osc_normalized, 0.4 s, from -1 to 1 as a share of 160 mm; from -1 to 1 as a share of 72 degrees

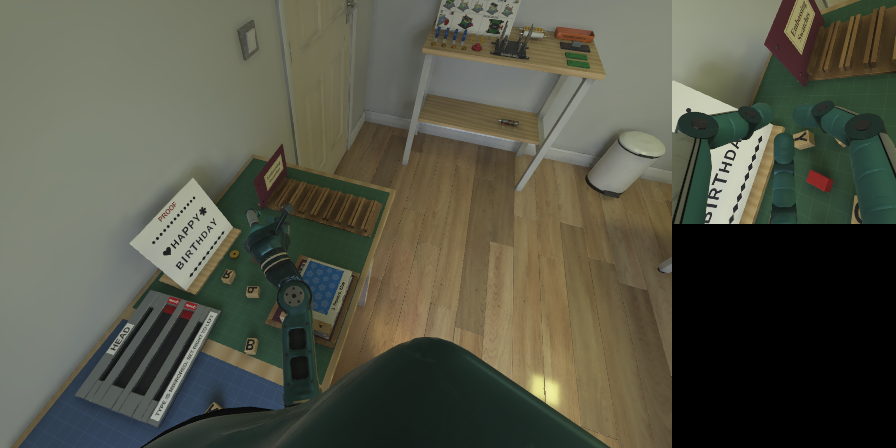R 511 -318 148, 77 -49 -40, -51 -10 -86, 20, tips 0 -19 152, 15 9 152, -16 9 152. Base. Head -52 52. Camera 76 -59 737, 39 -49 -78, -78 -62 0

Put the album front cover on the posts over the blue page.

[0.398, -0.098, 0.124, -0.024, 0.031, -0.242, 0.70, 0.000, 0.000, 0.009, 0.019, 0.012, 0.010, -0.011, 0.012, 0.010, 0.000, 0.000, 0.000, 0.000, 0.000]
